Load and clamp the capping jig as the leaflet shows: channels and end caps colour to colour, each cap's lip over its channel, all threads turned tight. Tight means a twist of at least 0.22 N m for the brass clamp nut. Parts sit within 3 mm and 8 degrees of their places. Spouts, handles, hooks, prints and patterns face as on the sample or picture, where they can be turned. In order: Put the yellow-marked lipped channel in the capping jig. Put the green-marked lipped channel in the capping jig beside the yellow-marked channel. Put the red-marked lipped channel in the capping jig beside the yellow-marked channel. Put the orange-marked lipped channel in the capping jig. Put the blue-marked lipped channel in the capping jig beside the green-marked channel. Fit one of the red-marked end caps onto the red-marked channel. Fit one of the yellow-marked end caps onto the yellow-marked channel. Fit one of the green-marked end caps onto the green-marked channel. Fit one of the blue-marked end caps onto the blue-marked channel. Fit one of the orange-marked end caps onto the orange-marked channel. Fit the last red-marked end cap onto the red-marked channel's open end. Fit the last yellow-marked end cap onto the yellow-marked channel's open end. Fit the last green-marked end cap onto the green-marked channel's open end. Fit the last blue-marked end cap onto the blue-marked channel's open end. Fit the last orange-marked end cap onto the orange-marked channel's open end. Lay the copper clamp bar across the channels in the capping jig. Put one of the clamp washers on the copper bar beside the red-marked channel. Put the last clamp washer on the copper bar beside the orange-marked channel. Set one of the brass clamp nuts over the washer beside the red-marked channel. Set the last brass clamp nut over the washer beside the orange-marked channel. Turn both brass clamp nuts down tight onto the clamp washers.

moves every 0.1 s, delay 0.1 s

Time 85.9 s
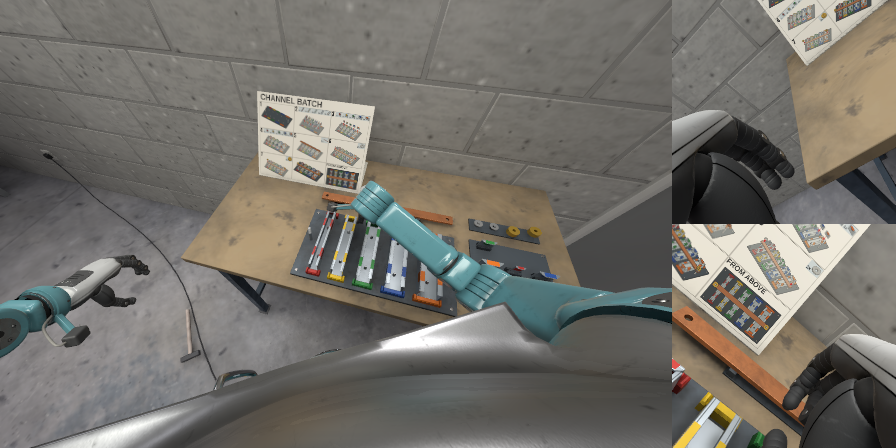C556 R522634352495600506526495596012t518528606i517566608m506543574e573603279 L384625293500599514500514401050t515486625i521421626m504421625e386582191 E485555

R558495469495497504500
R556495467496498503500e559477465
R555496465497499502500
R553497463
R551498461499500499500
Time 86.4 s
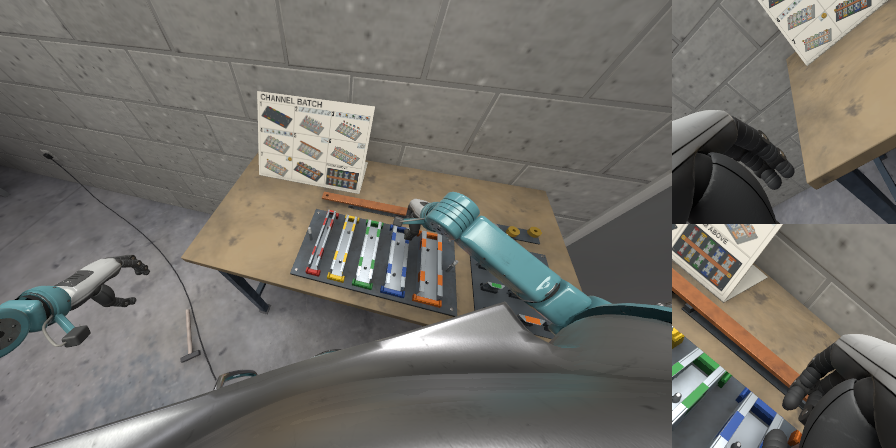C556 R552631335488599498521504598012t518528606i517566608m506543574e605593261 L384625293500599514500514401050t515485625i521421626m504421625e386582191 E485555

R549499459500501498500
R548501457502502497500
R547502455503504496500
R546502453503504495500e497471427
R545503452503505494500e478481420
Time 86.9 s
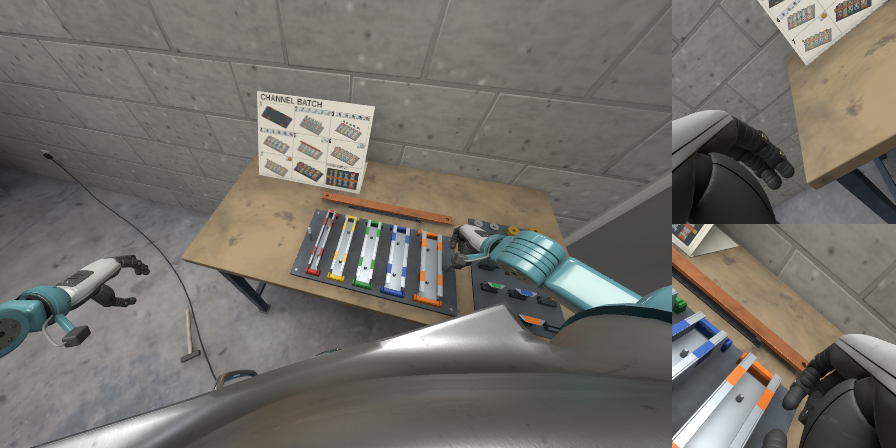C556 R577631314491600501523501597012t518528606i517566608m506543574e621574232 L384625293500599514500514401050t515486625i521421626m504421625e386582191 E485555

R545504451504505494500e458489417
R544505452504505494500e446492424
R541509455503505494500e445494441
R529521468502504495500e455505466
R516532482e471514487
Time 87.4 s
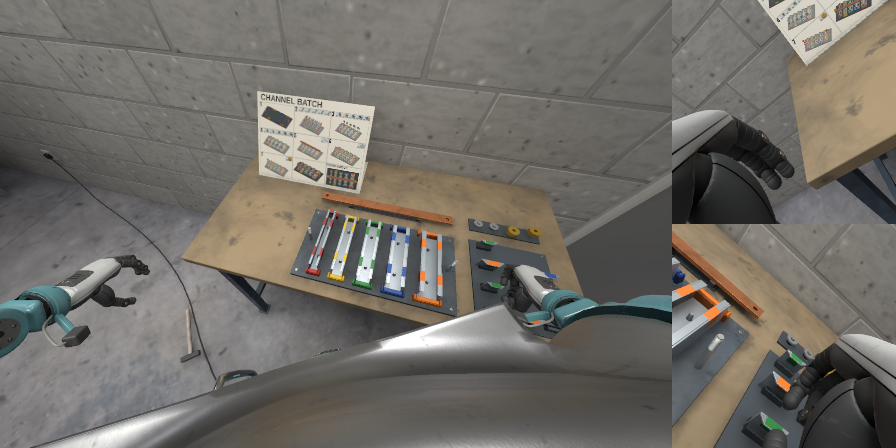C556 R601633290501600508531492595012t518528606i517566608m506543574e601566194 L384625293500599514500514401050t515486625i521421626m504421625e387582191 E485555

R506532494501501499500e485516499
R502525498e493513503
R500514500e497508503
Re499503501
hold
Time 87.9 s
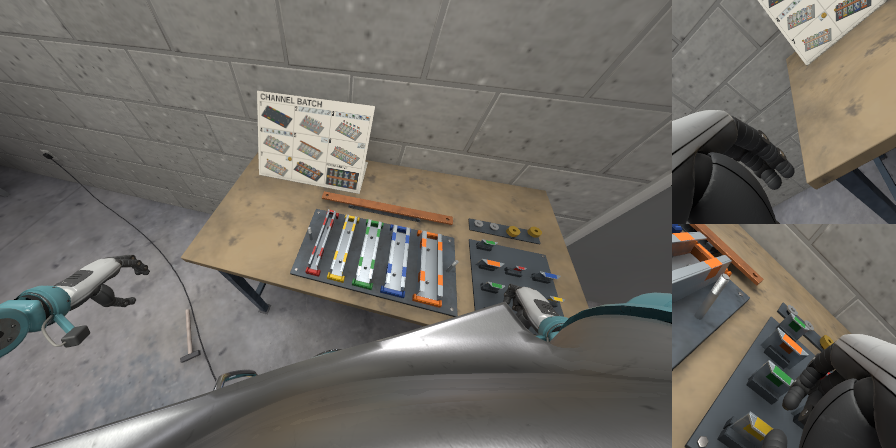C556 R605646285503599510533490594012t518528606i517566608m506543574e593572191 L384625293500599514500514401050t515486625i521421626m504421625e386582191 E485555

hold
R500510501t500505500i501495500
R501520502500499500500
R501521501i501495500
R501515501i500494500
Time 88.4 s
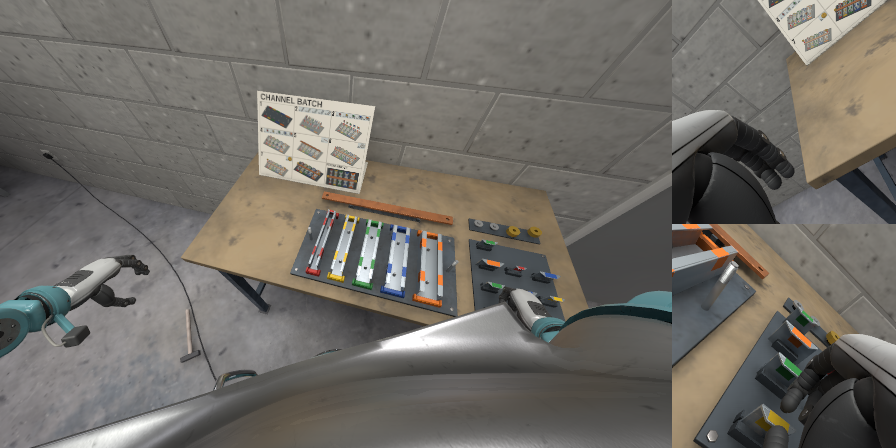C556 R605651286503599510532490594006t518532607i518562608m506543574e592574192 L384625293500599514500514401050t515486625i521421626m504421625e386582191 E485555

R500508500t500501500i500495500
R500503501t500502500i501495500
R500501501t500503500i501494500
R501501502t500503500
Rt500503500i500500499
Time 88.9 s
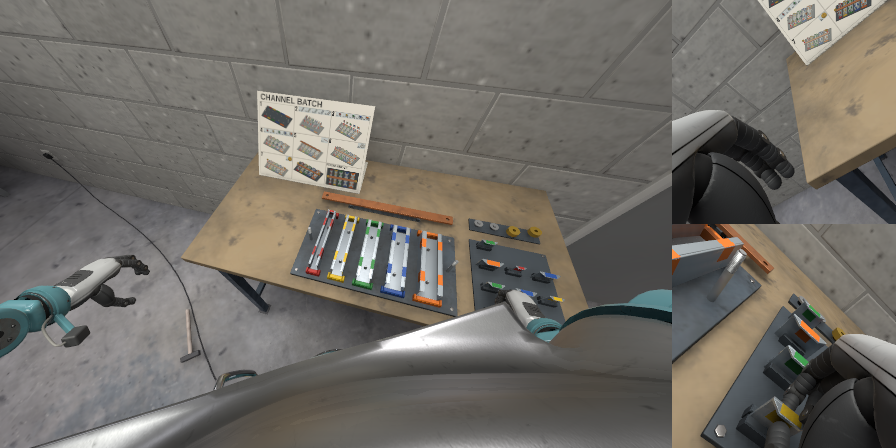C556 R605654287503599510532489594000t518535607i519555609m506543573e592577194 L384625293500599514500514401050t515486625i521421626m504421625e386582191 E485555

R500501501t500503500
Rt500503500
Rt500504500
Rt500505499
Rt500501498i500498499
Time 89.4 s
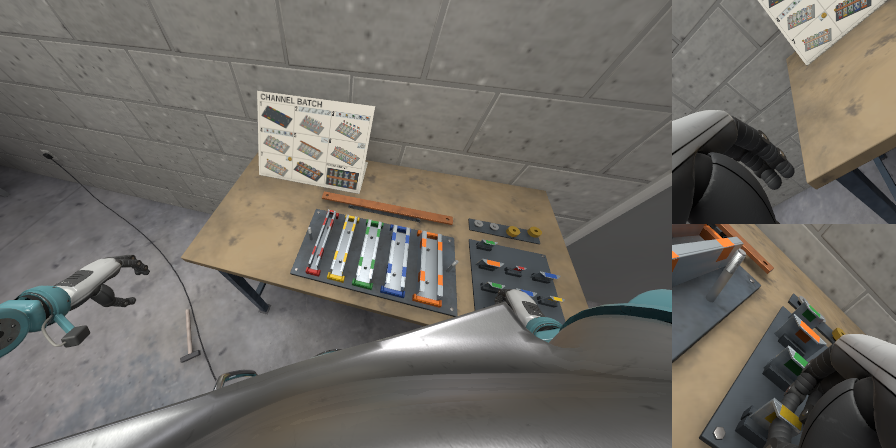C556 R606654287503599510532490594000t518539607i519555608m506543573e592577194 L384625293500599514500514401050t515486625i521421626m504421625e386582191 E485555

Rt500501498i500497499m500500497
Rt500502498
Rm500500497
R500492500m500500497
R500479500m500500497
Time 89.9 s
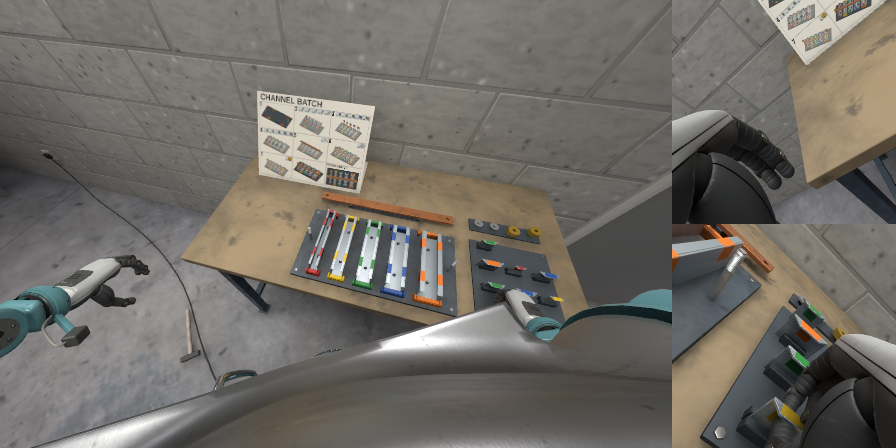C556 R605654287503599510532490594000t517539606i519554607m507544570e592577194 L384625293500599514500514401050t515486625i521421626m504421625e386582191 E485555

R497469507499500501500m500500497
R491465518497500502500
R483467531495501504500
R476471543494501507500
R471474550493501508500
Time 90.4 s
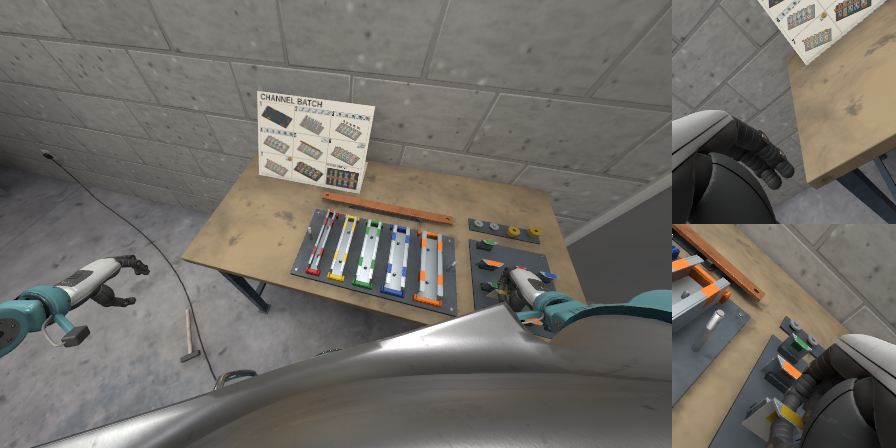C556 R600638296499600505533496594000t517540606i519554607m507544567e598575197 L384625293500599514500514401050t515486625i521421626m504421625e386582191 E485555

R468477552493501507500
R464480551494501506500
R459484548495501504500e507525574
R455488545e497522571
R452492543
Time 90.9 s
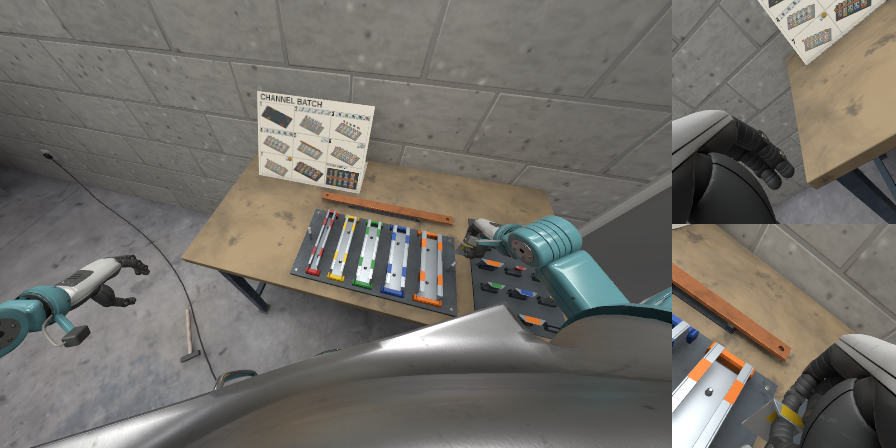C556 R581628321489599495534509593000t517540606i519554607m507544567e608590231 L384625293500599514500514401050t515486625i521421626m504421625e386582191 E485555

R448496540502500500500
R445498538503500498500
R443501535504499497500
R442503533505499496500
R441505531506499496500
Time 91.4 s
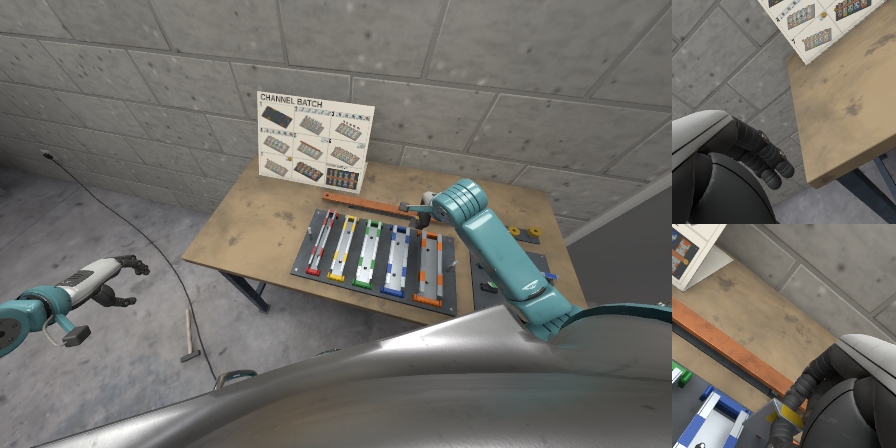C556 R553627341492600498534505594000t517540606i519554607m507544567e594601262 L384625293500599514500514401050t515486625i521421626m504421625e386582191 E485555

R441505530506499495500
R441506530506499495500
R441506530506499495500
R447511526506499496500
R457521521505499497500e470494519
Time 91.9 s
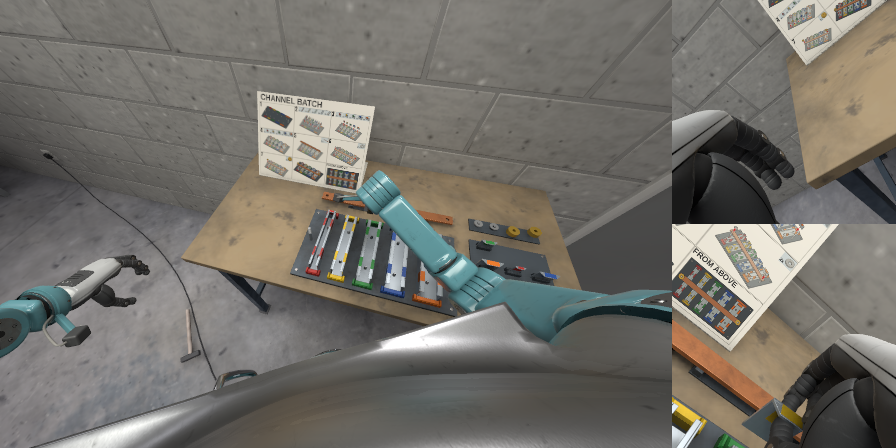C556 R523631357502600508533492594000t517540606i519554607m507544567e567604279 L384625293500599514500514401050t515485625i521421626m504421625e387582191 E485555

R473526513503499498500e486493515
R489525506e496497506
R498518501
R501511499
hold
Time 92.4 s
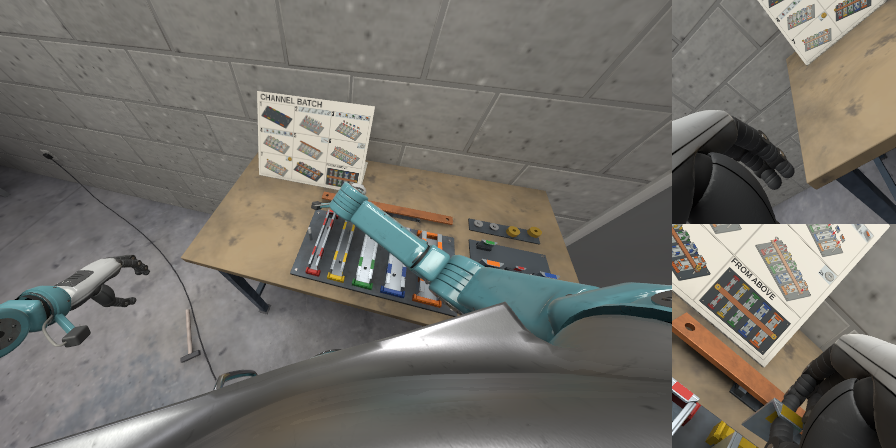C556 R513641362505599511532488594000t517540606i519554607m507544567e558602285 L384625293500599514500514401050t515486625i521421626m504421625e386582191 E485555

hold
hold
R500506499501502501500
R500512498503503501500
R499514497
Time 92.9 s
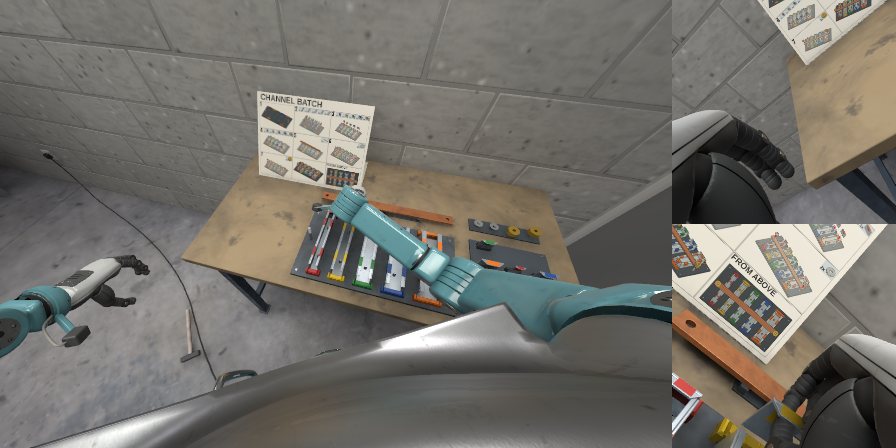C556 R514643362504599512534487593000t517540606i519554607m507544567e558602284 L384625293500599514500514401050t515486625i521421626m504421625e386582191 E485555

R499513498501501500500
R499513499
R500513499
R500512500501500500500
R500511500
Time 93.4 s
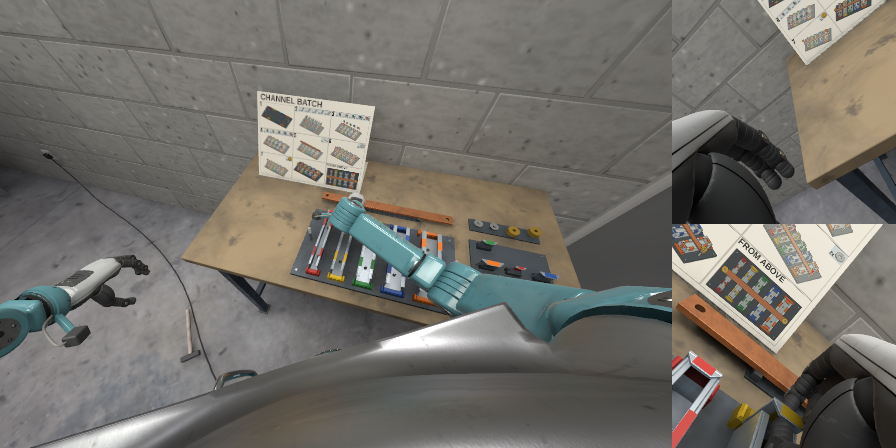C556 R513650361504599514535485593000t517540606i519554607m507544567e557603282 L384625293500599514500514401050t515486625i521421626m504421625e386582191 E485555

R500507500501500500500t501501500i501497499m500501499
R500503500501500500500
R500500500
Rt500502499
hold
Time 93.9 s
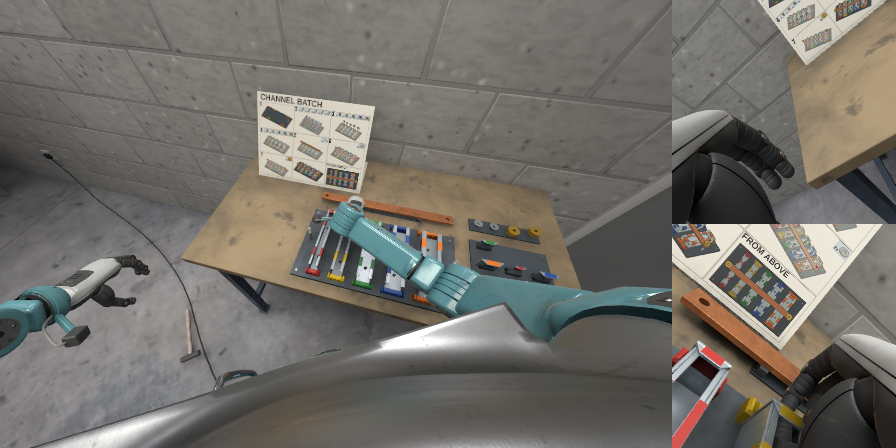C556 R513653362504599516535484592000t518539606i520553608m507544566e557604281 L384625293500599514500514401050t515486625i521421626m504421625e386582191 E485555

Rt500501499i500499499
R500499499t501500500i500501500
R500499498t500499500
R500499497t500498500i500502500
R499499497t500497500i500502500
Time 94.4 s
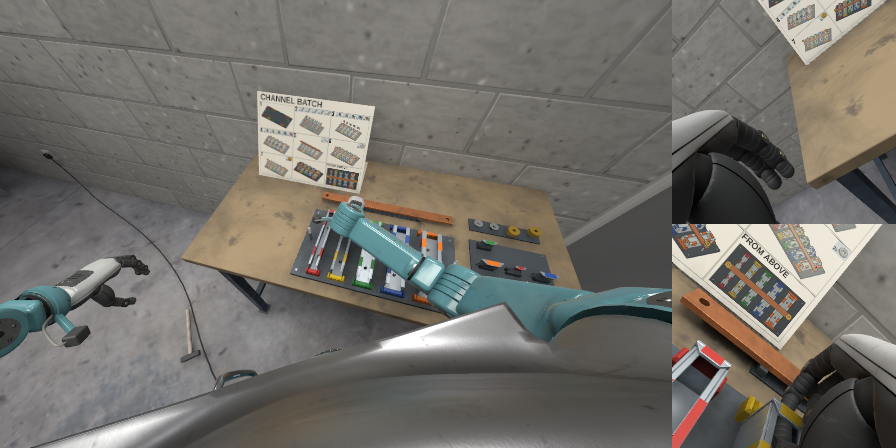C556 R513652361504599516535484592000t518539606i519555608m507545566e557604281 L384625293500599514500514401050t515486625i521421626m504421625e386582191 E485555

R499498497t500496500i500502499
R499496497t500495500i499505499m500499503
R499492498i499505499m500499505
R500491499i499504499m500500506
Ri499502499m500500505
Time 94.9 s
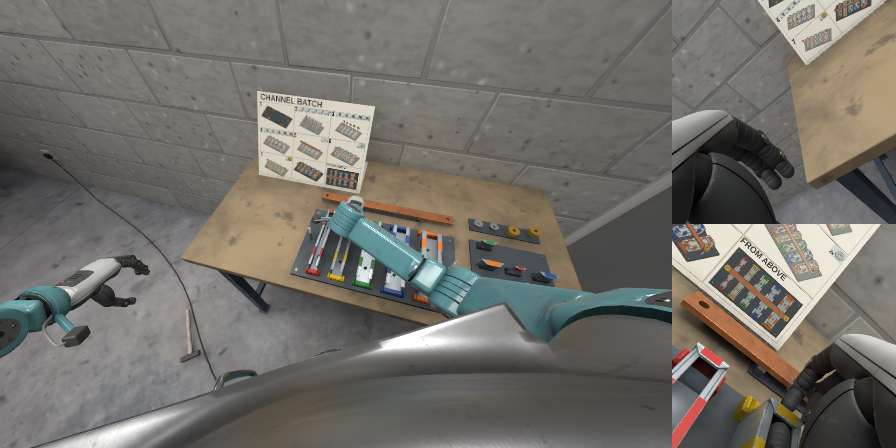C556 R513650360504599516535484592005t518533606i518562608m507543570e557604280 L384625293500599514500514401050t515486625i521421626m504421625e386582191 E485555

Ri500499500
hold
Rm500500501
R500499500t500496500i500503500
R499495500t500495500i499505500
R500489501
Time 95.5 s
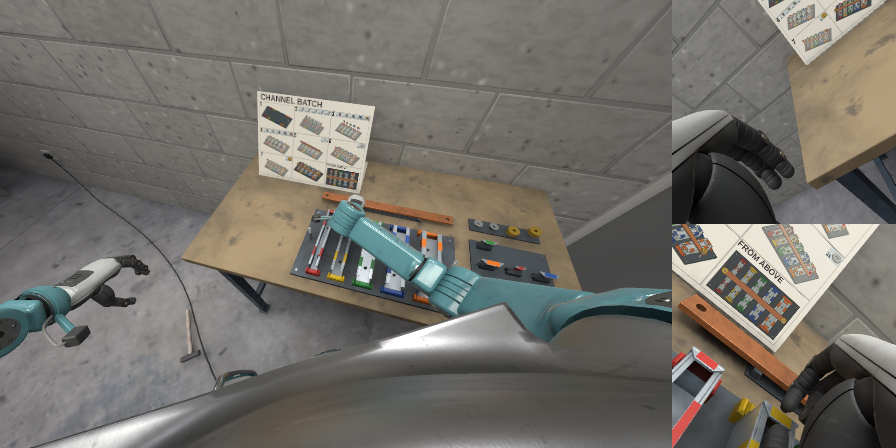C556 R513649360504599516535484592008t518531606i518563607m507544574e558604280 L384625293500599514500514401050t515486625i521421626m504421625e386582191 E485555

R501479501e506496508
R505470499499500500500e512494511
R520469495496500502500e524496505
R538473491493499505500e536497497
R554478488491499507500e548496491
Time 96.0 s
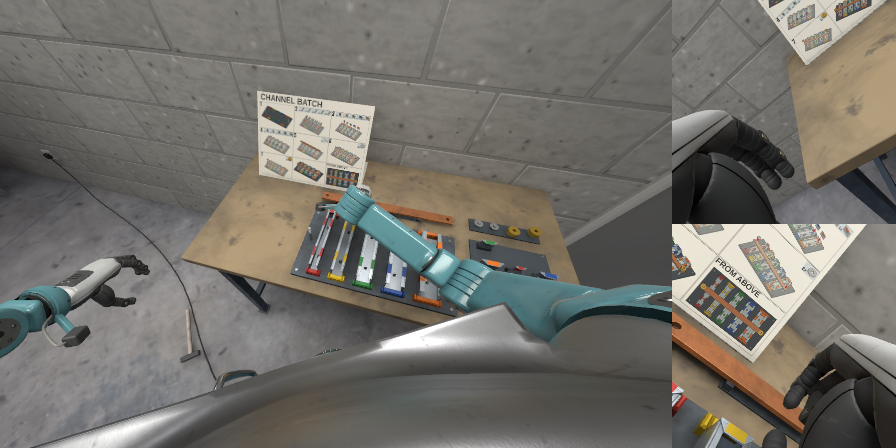C556 R519637358502599512535488593013t518528606i517567608m507544574e563602283 L384625293500599514500514401050t515486625i521421626m504421625e387582191 E485555

R562483486489499508500
R566486485489499508500
R566486485489500508500
R566488482490500507500
R564490479491500505500
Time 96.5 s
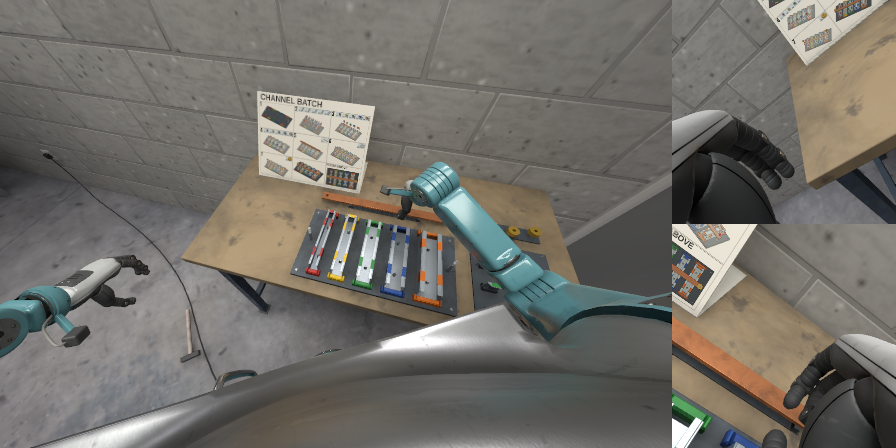C556 R550628350488599494534510594013t518528606i517567608m507544574e590598276 L384625293500599514500514401050t515486625i521421626m504421625e386582191 E485555

R563493475493499504500
R561497471495499502500
R557502465499500499500
R553505459503500497500
R548511454506500495500
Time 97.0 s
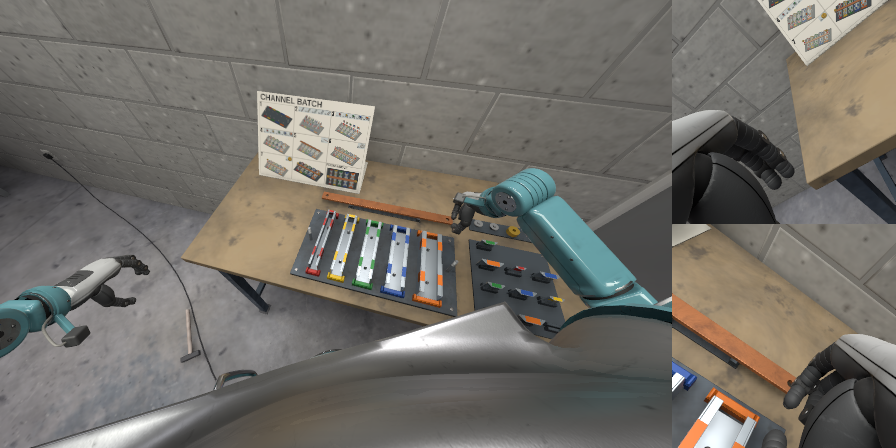C556 R582626335484598487532518593013t518528606i517567608m507544574e612588256 L384625293500599514500514401050t515486625i521421626m504421625e386582191 E485555

R544515450508500492500
R542518447510500490500
R539520447511500489500
R533526453510500490500
R525530464508500493500
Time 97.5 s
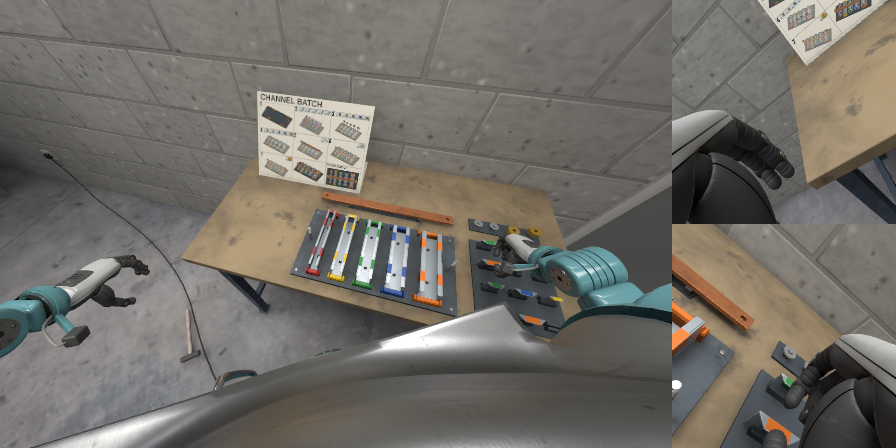C556 R604634310498600504533497594013t518528606i517567608m507544574e610581216 L384625293500599514500514401050t515486625i521421626m504421625e386582191 E485555

R514530480505501496500
R505526493
R500515500500500500500
R499505501
hold
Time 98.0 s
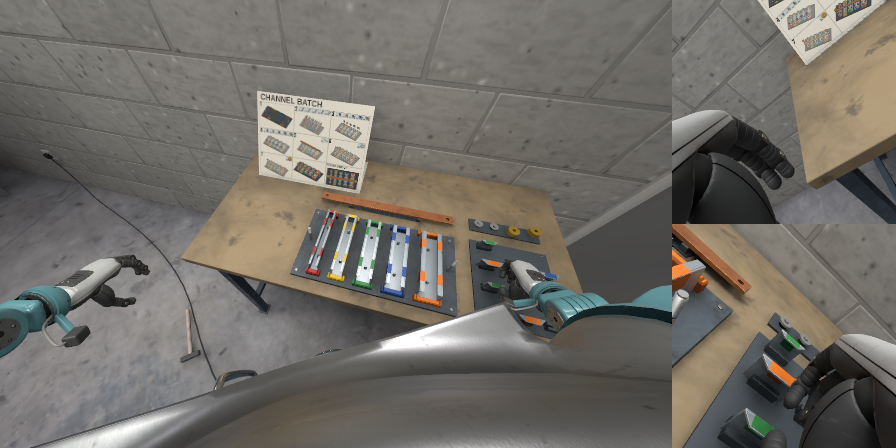C556 R610646303503599510533490594013t518528606i517567608m507544574e600581205 L384625293500599514500514401050t515486625i521421626m504421625e386582191 E485555

hold
R500500500
R500506500t500505500i501495500
R500515500
R500520500
R500517500i500495500
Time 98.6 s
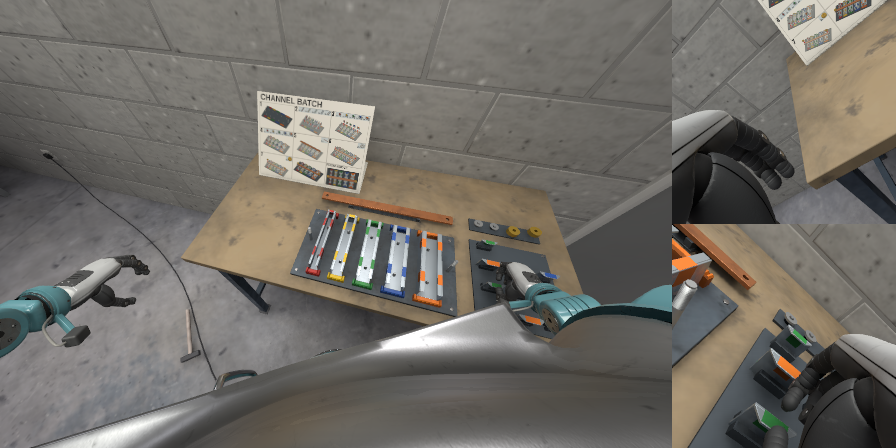C556 R610650303503599510533490594007t518531606i518563608m507544574e599583205 L384625293500599514500514401050t515486625i521421626m504421625e386582191 E485555

R500512500i500495500
R500505501t500501500
R501501502t500502500i501495500
R501501502t500503500i501495500
R501501502t500504500i500501500
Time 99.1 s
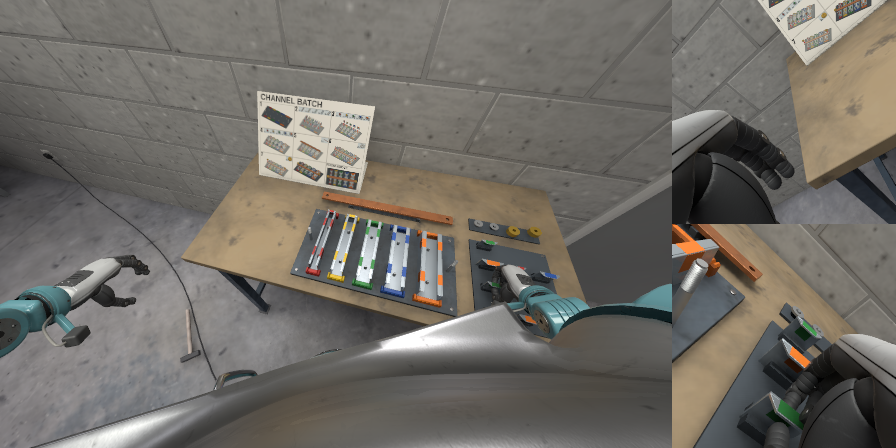C556 R610654303503599510533490594001t518534606i519557608m507543573e598585207 L384625293500599514500514401050t515486625i521421626m504421625e386582191 E485555

R501501502i500502500
Rt500503500
Rt500503500
Rt500503500
Rt500504500
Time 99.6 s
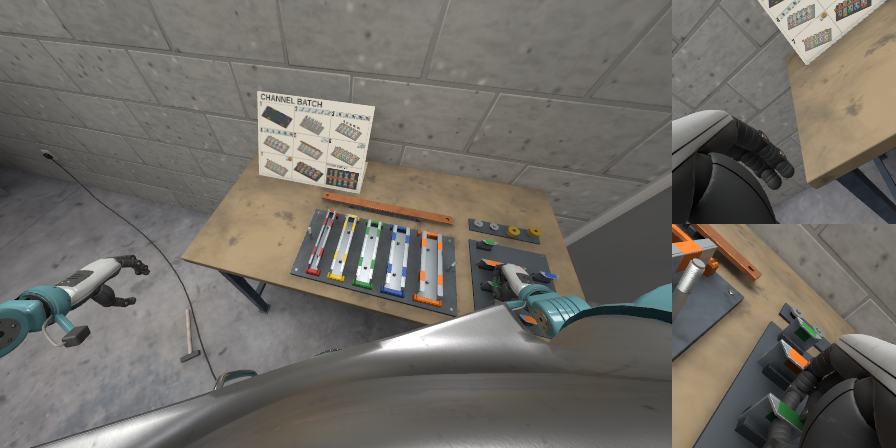C556 R610654304503599510533490594000t518538607i519558608m507543573e599585207 L384625293500599514500514401050t515485625i521421626m504421625e386582191 E485555

Rt500504500
Rt500500499i500499499
Rt500501498i500497499m500500499
Rm500500497
Ri500497499
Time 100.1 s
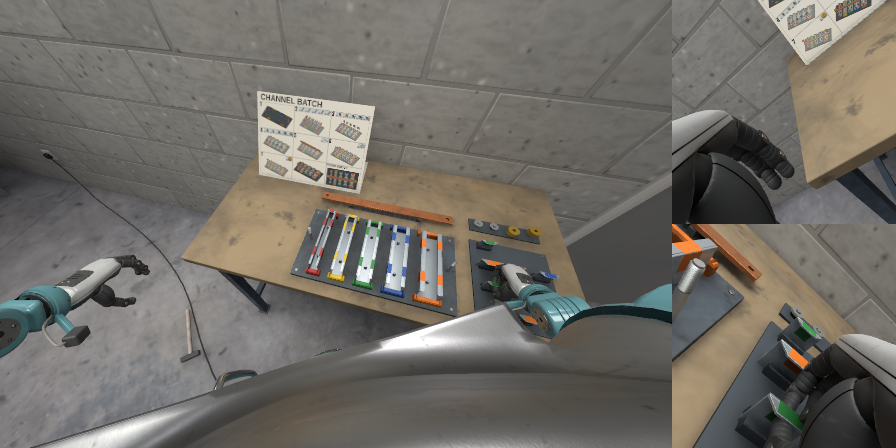C556 R610654304503599510533490594000t518540606i519556607m507544572e599585207 L384625293500599514500514401050t515485625i521421626m504421625e386582191 E485555

Rt500502499m500500497
R500497500m500500497
R499485501m500500497
R497473503500499500500m500500497
R488468512498495500500
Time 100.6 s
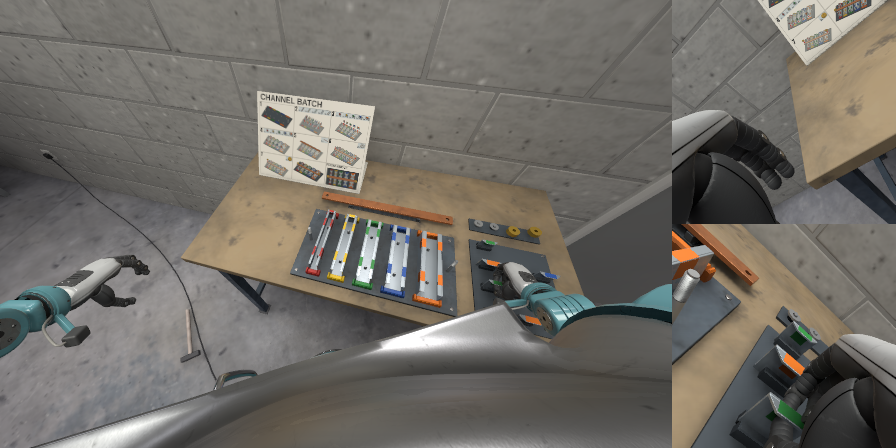C556 R610650304503599510533490594000t518540606i519555607m507544568e599584207 L384625293500599514500514401050t515485625i521421626m504421625e386582191 E485555

R476469524495490500500
R463476537493485500500e531500544
R454483544492483499500e529506560
R449488545494486499500e517513565
R447490543496490500500
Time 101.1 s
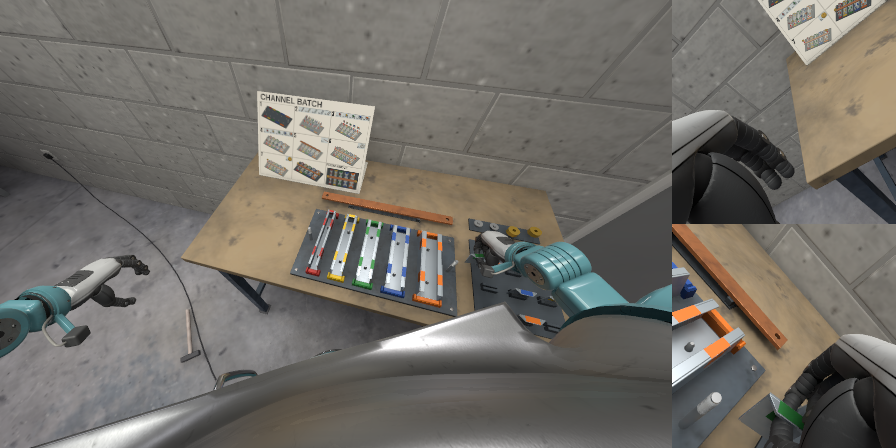C556 R593638320503600500512499599000t518540606i519555607m507544566e611583223 L384625293500599514500514401050t515486625i521421626m504421625e386582191 E485555

R446494540499496500500
R445497538501501501500
R442500537504506501500
R440502535506509502500
R439503533507511502500
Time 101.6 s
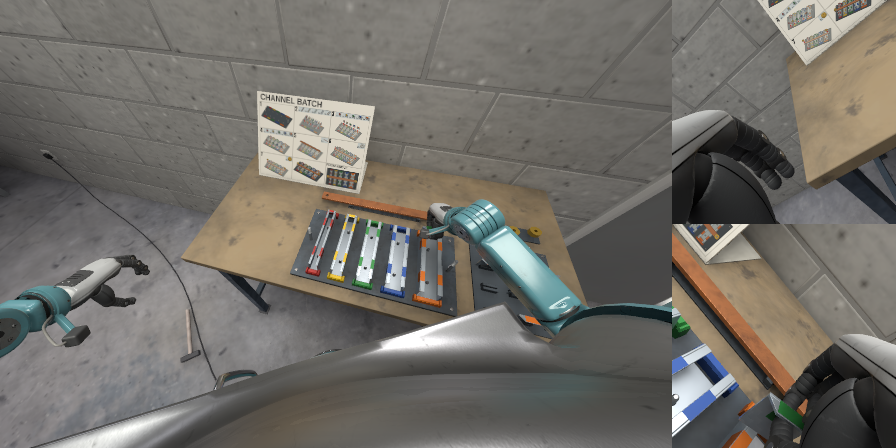C556 R564636340503600501512499599000t518540606i519555607m507544566e602597252 L384625293500599514500514401050t515485625i521421626m504421625e386582191 E485555

R440503532507512501500
R444504530507512501500
R451505526507511501500
R466508517505507500500
R482510509503504500500
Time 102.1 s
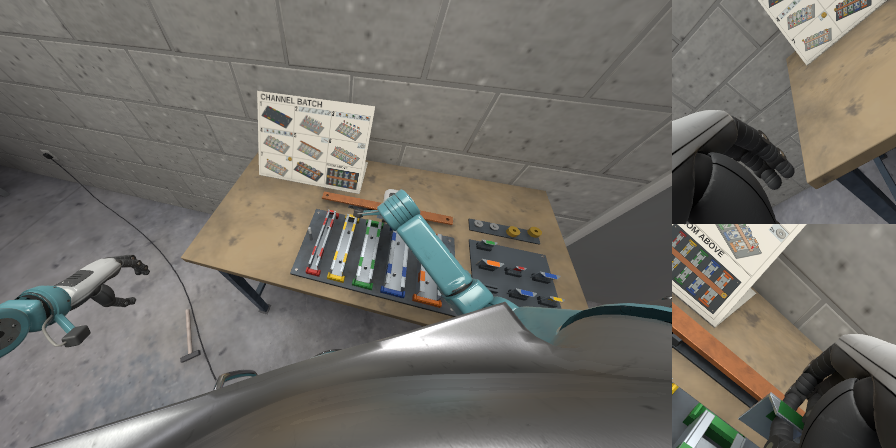C556 R536639355503599512532488594000t518540606i519555607m507544566e571608267 L384625293500599514500514401050t515486625i521421626m504421625e387582191 E485555

R493509503
hold
R499502500
hold
hold
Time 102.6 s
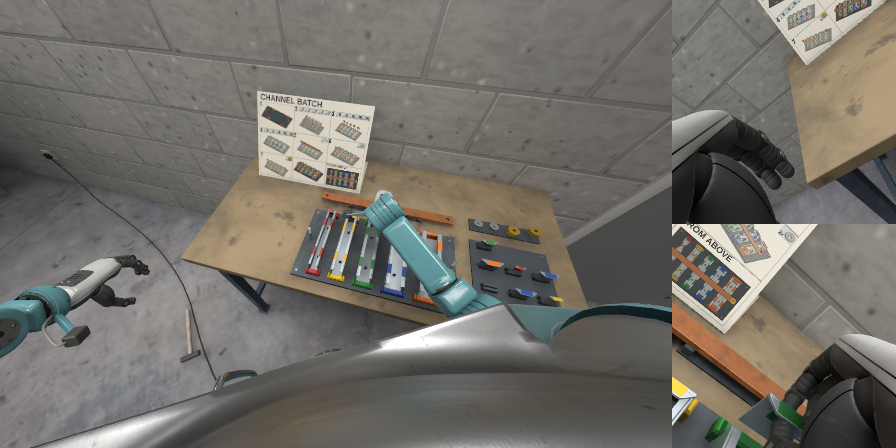C556 R532642357503599513534486593000t518540606i519555607m507544566e565608268 L384625293500599514500514401050t515486625i521421626m504421625e386582191 E485555

hold
R501505500500501500500
R501511499499501501500
R500514498
R499513498
R499513498
